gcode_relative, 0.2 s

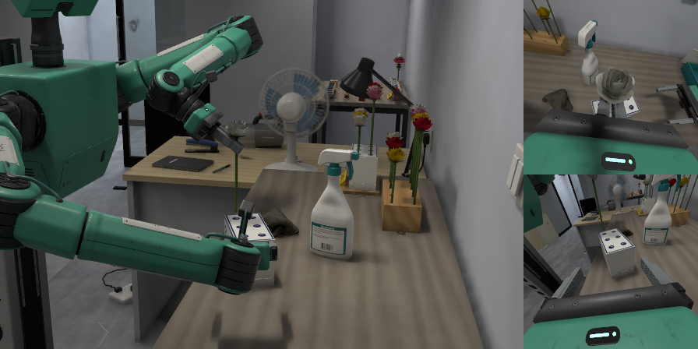R 602 -226 138, -24 94 -25, 97 25 2, 110. L 529 -9 284, 81 5 -58, 6 -100 -1, 5. Base. Camera 931 -1322 630, -24 93 -29, 97 26 1

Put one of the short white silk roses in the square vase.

T2 G91 G1 X0.1 Y-0.3 Z-7.5 A0.0 B0.0 C0.0 S5.9
